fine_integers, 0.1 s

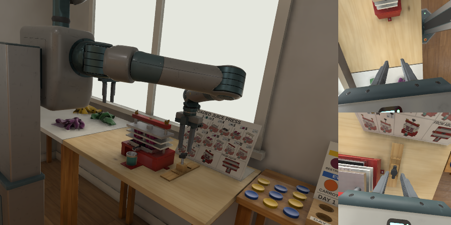R 498 -351 131, -1 0 -100, -2 -100 0, 42. L 465 219 252, 0 0 -100, -100 1 0, 44. Base. Camera -417 -927 542, 78 59 -22, 62 -77 11
49841,-35116,13094,-31411,329,127,4221,46485,21859,25181,22121,-22294,24,4389,0,0,0

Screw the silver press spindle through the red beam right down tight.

49868,-35062,12328,-31422,301,13,4221,46505,21893,25147,22120,-22295,19,4389,0,0,-4
